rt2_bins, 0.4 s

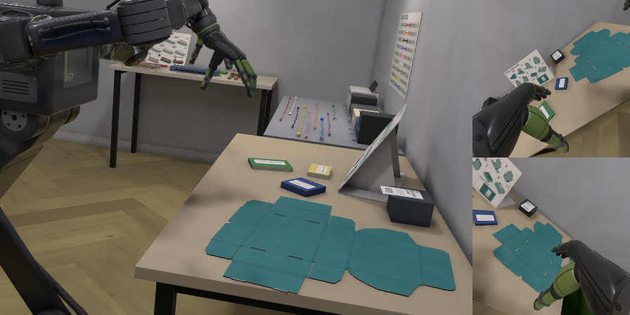R 469 46 1105, 0 0 -100, 100 0 0, 96, tips 15 -12 123, 21 106 124, 4 106 125, -13 107 122, -28 104 102. L 348 420 1125, -1 -4 -100, -100 2 1, 96, tips 15 12 123, 21 -106 124, 4 -106 125, -13 -107 122, -28 -104 102. Base. Camera 681 -1288 1293, -12 96 -26, 98 15 11

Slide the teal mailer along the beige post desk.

0 128 128 128 128 128 128 0 128 128 128 128 128 128 128 128 128 128 128 128 128 128 128 145 128 105 105 133 117 0 128 128 128 128 128 128 128 128 128 128 128 128 128 128 128 128 128 128
